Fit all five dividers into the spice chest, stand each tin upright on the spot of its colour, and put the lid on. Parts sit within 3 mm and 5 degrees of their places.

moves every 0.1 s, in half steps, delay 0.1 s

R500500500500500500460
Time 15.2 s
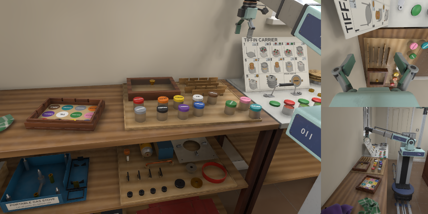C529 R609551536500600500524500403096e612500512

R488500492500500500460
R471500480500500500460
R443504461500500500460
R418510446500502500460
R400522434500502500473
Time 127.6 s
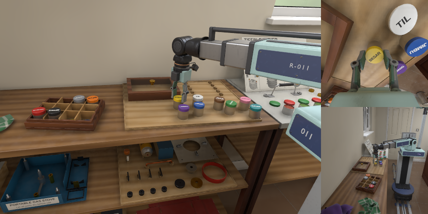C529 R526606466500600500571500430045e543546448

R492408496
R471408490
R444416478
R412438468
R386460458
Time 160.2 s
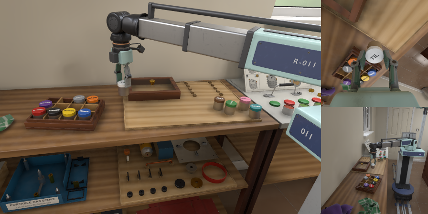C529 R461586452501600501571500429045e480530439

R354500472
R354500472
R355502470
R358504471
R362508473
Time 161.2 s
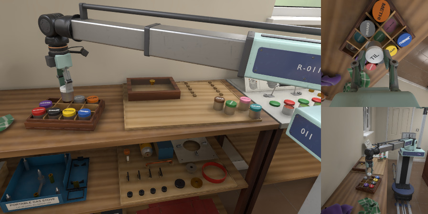C529 R409589442501600500571500429045e431533432

hold
hold
hold
hold
R500522503
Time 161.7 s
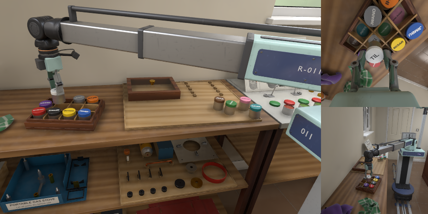C529 R405591441500600500571500429045e428534432

R500544503
R500566503
R500576503
R501566502
R501552502
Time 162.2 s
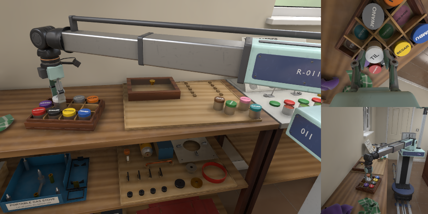C529 R405602441500600500571500429045e428544432

R500532500
R500516500
hold
hold
hold
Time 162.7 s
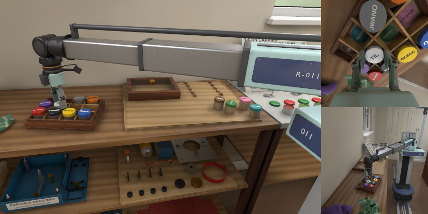C529 R405606441500600500571500429045e428547432

R500500500500500500517
hold
hold
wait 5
R500476500
R506452501
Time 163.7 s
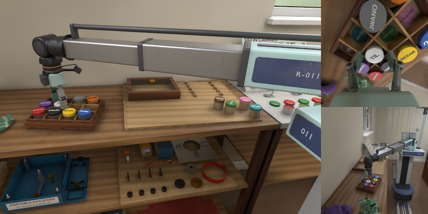C529 R405606441500600500571500429062e428547432

R529430505500504500500
R560426508500510500500
R597446515500516500500
R625466517500518500500
R643486521500520500500
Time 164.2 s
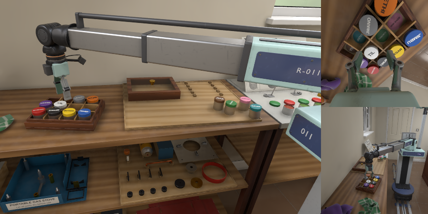C529 R414594443500600501567500426062e439537433

R651496522500520500500
R654502522500522500500
R656504521500520500500
R657504522500522500500
R657504522499520498500
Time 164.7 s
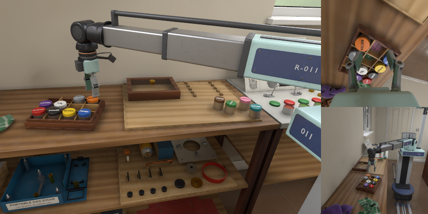C529 R443594447500600500556501417062e468537436

R655502524499520498500
R654502522499520498500
R654502522500522500500
R657502522502522499500
R657504522502522499500
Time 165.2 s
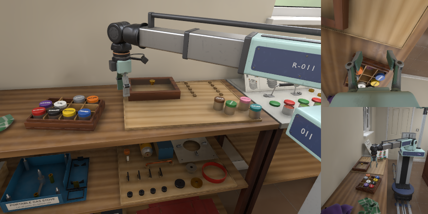C529 R473594452500600500544500410062e497537438

R657504522502520499500
R655504524500520500500
R654502522500520500500
R654502522500520500500
R654502522499520498500
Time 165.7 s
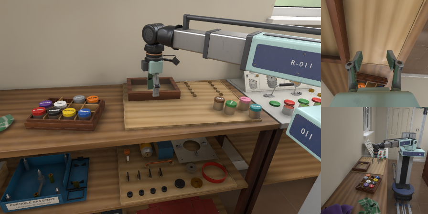C529 R503595456499600500531500405062e525537440

R657502522499520498500
R657502522500522497500
R657502522502522499500
R656504521502522499500
R654504522500520500500
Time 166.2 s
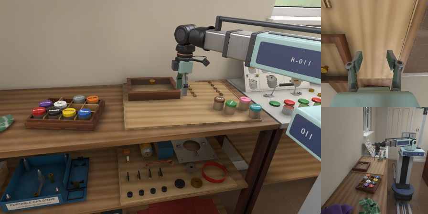C529 R530595460500600500519500402062e547538442

R654504522500520500500
R648508521500520500500
R640512521502518499500
R619514517500514497500
R593514513500510497500
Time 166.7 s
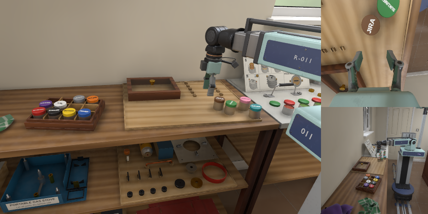C529 R562597465499600500504500400062e577539443

R558510508
R529506505
hold
hold
hold
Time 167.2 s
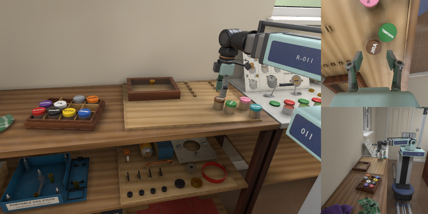C529 R572598466500600500501500400062e583540444

hold
R503520500
R505536503
R505550503
R504550502
R503538500
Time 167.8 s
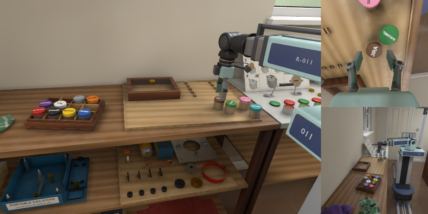C529 R572602467500600500501500400062e583543444

hold
hold
hold
hold
R500500500500502500460
R500500500500502500460
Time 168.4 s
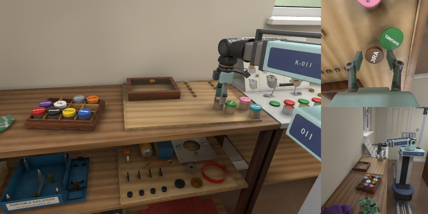C529 R573607467500600500501500400062e583547444

R500500500500500500460
R500500500500500500460
R500500500500500500460
R500500500500500500490
R500500500500500500490
R500500500500500500490
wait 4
R500476500
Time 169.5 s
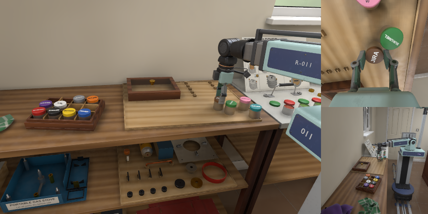C529 R573607467500600500500500400045e583547444

R500450500
R500422500
R500410500
R500410500
R500422500
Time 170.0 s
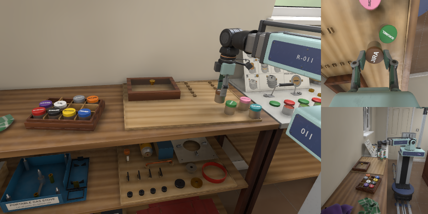C529 R573596467500600500500500400045e583540444

R500446500
hold
hold
hold
hold
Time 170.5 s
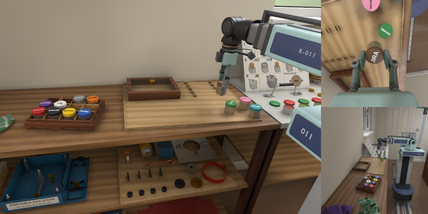C529 R573587467500600500500500400045e583531444

hold
B506500500
B518500500
B532499500
B544498500
B553498500
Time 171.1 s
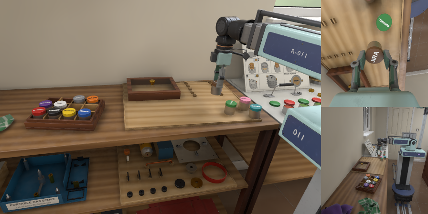C529 R562587465500600500500500400045e572531442

R499500498 B561499500
B566499500
B568498500
B566498500
B562498500
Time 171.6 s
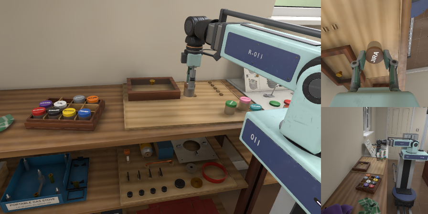C529 R529587457500600500500500400045e540531435

B556498500
B548499500
B538499500
B525499500
B512500500
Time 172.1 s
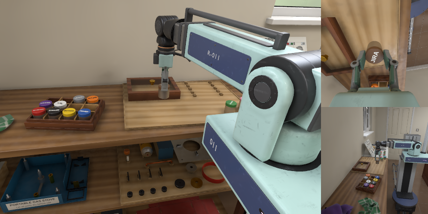C529 R506587452501600500500500400045e517531430

hold
hold
hold
hold
hold
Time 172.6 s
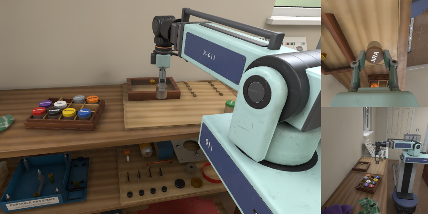C529 R506587452500600500500500400045e517531430

hold
R474500500500504500500
R449500500500510500500
R409500502500518500500
R382500503500524500500
R360500502500528500500
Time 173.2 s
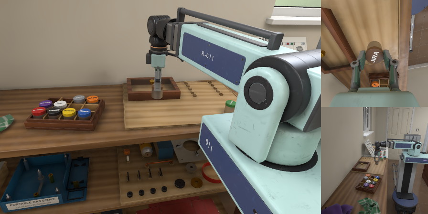C529 R500587452500600500496500400045e512531430

R350500503498530501500
R345500502500530503500
R345498502500532503500
R345500502501532502500
R345500502500532500500
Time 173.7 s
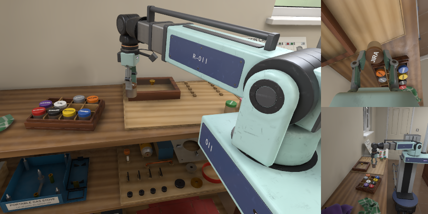C529 R469587453500600500475500403045e482531434

R343500503500530500500
R343500503498530501500
R345498502500530503500
R345500502500530503500
R345500502501530502500
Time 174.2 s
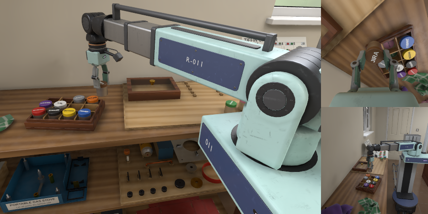C529 R439587453500600500455500411045e454531436

R346500504500530500500
R348502502500530500500
R352506501498530501500
R358510502498530501500
R368514502498526501500
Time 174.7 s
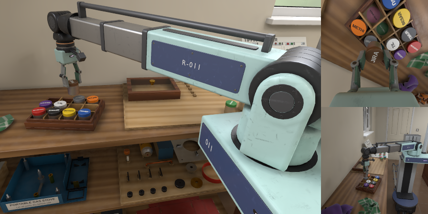C529 R409588454500600500438500421045e427532439

R386516502500520500500
R412516502501514502500
R444512501
R472506500
hold
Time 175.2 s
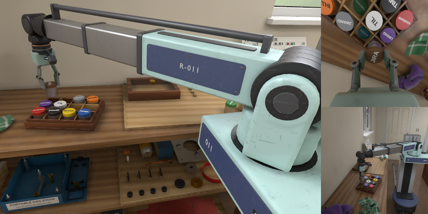C529 R391591454500600500430500429045e412534440

hold
hold
R501520504
R505542509
R505566509
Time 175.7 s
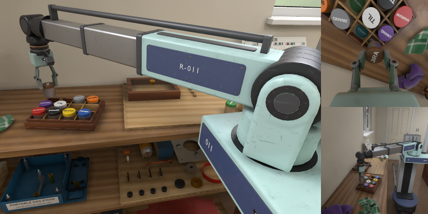C529 R390593454500600500429500429045e411536440

R502576506
R501568502
R500554500
hold
R500516500
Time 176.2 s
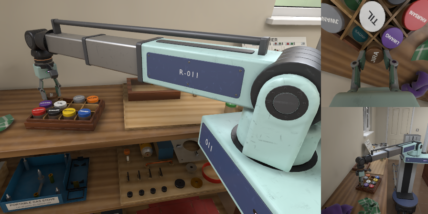C529 R390605455500600500429500429045e411546441

hold
hold
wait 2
R500500500500500500517
hold
hold
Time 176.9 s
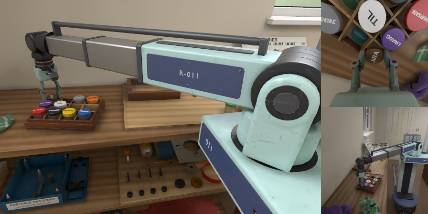C529 R390606455500600500429500429047e411547441

hold
hold
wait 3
R500476500
R506450501
R528430500
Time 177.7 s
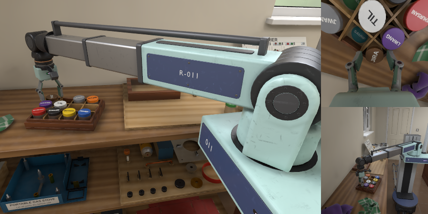C529 R390603455500600500429500429062e411545441

R557426500
R595444500
R624466500
R642484501
R653496502
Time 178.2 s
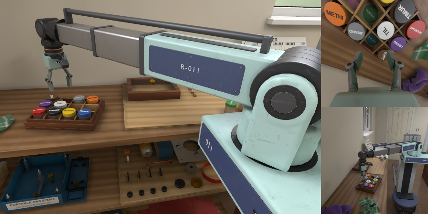C529 R408593456499600500429500429062e428536440

R655500501
R658502501
R658502501
R656504502
R656504502
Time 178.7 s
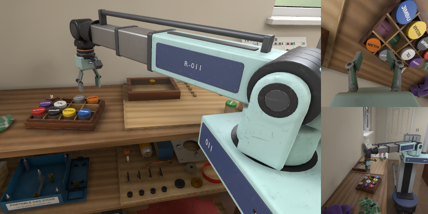C529 R438594456499600500429499429062e456536439

R656504502
R656502500
R656502500
R656502500
R658502501
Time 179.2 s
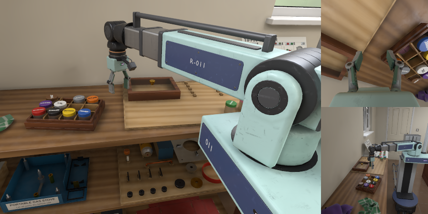C529 R468594456499600500429499429062e484537437

R656502502
R656502502
R655502501
R656502500
R656502500
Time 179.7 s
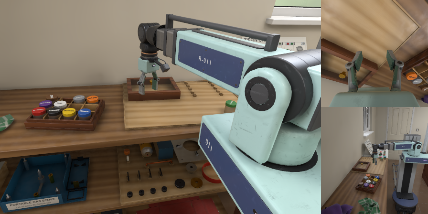C529 R495594457499600500429499429062e505537435

R658504501
R656504502
R656504502500500497500
R656502502
R658502501
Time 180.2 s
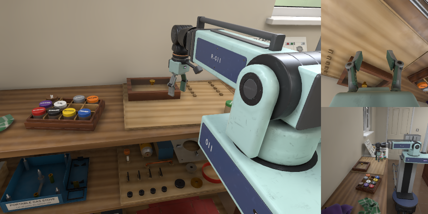C529 R529595457499600500429499429062e536538433

R658502501
R658502501
R656502502
R653504502
R649508503
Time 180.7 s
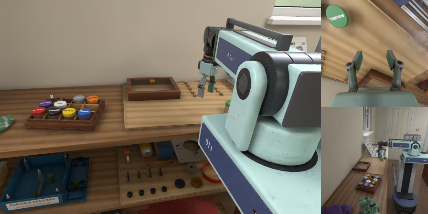C529 R559596457499600500429499429062e560538432

R641512502
R621514503
R597514502
R560510501
R531506500
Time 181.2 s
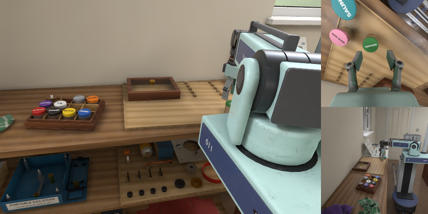C529 R580598458499600500429500429062e575540433

hold
hold
hold
hold
R500518500
R500536500
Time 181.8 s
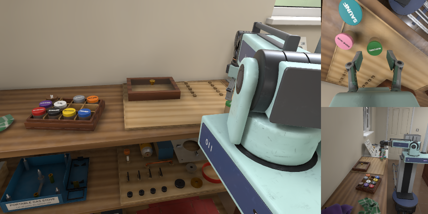C529 R583599458500600500429500429062e578540433

R500550500
R500550500
R500536500
hold
hold
